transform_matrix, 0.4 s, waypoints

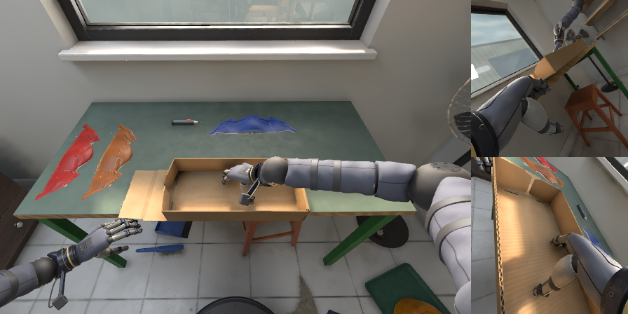R 500 -10 795, 2 1 -100, 65 76 2, 96, tips 16 -11 123, 21 106 124, 4 111 124, -13 107 122, -28 104 102. L 363 334 730, 41 -58 -71, -40 58 -71, 78, tips 15 0 124, 21 -93 125, 4 -93 125, -13 -94 121, -28 -95 107. Base. Head 0 50. Camera 124 0 1421, 64 0 -77, 0 -100 0
right matrix: -0.762 0.647 0.016 0.500 0.648 0.762 0.012 -0.010 -0.005 0.019 -1.000 0.795; gripper: 0.096; thumb: 0.016 -0.011 0.123; index: 0.021 0.106 0.124; middle: 0.004 0.111 0.124; ring: -0.013 0.107 0.122; little: -0.028 0.104 0.102
left matrix: -0.822 -0.398 0.408 0.363 -0.570 0.582 -0.580 0.334 -0.007 -0.709 -0.705 0.730; gripper: 0.078; thumb: 0.015 0.000 0.124; index: 0.021 -0.093 0.125; middle: 0.004 -0.093 0.125; ring: -0.013 -0.094 0.121; little: -0.028 -0.095 0.107
base: 0.000 0.000 0.000
head: -0.002 0.874

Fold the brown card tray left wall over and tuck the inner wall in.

right matrix: -0.761 0.649 -0.001 0.496 0.649 0.761 0.001 -0.014 0.001 0.000 -1.000 0.781; gripper: 0.089; thumb: 0.018 -0.009 0.123; index: 0.021 0.107 0.124; middle: 0.005 0.096 0.127; ring: -0.013 0.106 0.121; little: -0.028 0.105 0.102
left matrix: -0.821 -0.405 0.403 0.367 -0.571 0.581 -0.580 0.340 0.000 -0.706 -0.708 0.747; ring: -0.014 -0.095 0.122; little: -0.028 -0.096 0.107
